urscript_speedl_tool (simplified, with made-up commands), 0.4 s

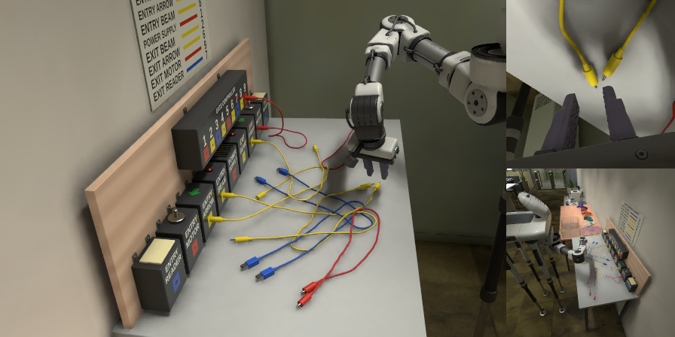R 276 586 1044, 23 91 34, -82 0 57, 28. Base. Camera 643, -4 47 88, 100 8 0

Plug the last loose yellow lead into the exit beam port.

speedl(in_tool([0.012, -0.006, 0.022, 0.00, -0.01, -0.02]), a=5)
rq_move(191)
set_base([0.000, 0.000, 0.000])
